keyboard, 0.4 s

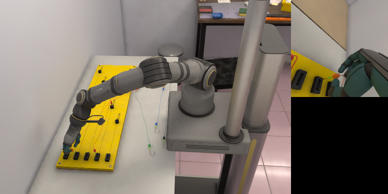R -320 856 754, -17 98 11, -51 0 -86, 8, tips 14 25 91, 15 54 92, 5 37 64. Base. Camera 935, -3 63 78, 100 4 0

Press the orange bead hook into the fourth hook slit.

> a5 f1 s3 x1 thumb 0 1 0 index 0 -2 0 middle 0 0 -1
